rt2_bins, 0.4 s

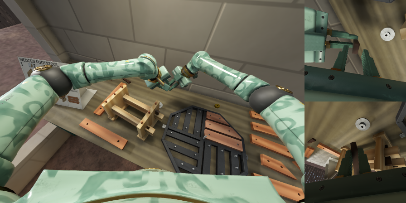R 569 -93 171, -1 57 -82, -82 -48 -32, 14. L 537 -55 223, 41 -44 -80, -24 79 -56, 31. Base. Camera 119 2 616, 61 2 -80, 3 -100 0

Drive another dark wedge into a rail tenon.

0 128 128 128 128 128 128 255 135 121 116 128 130 128 184 128 128 128
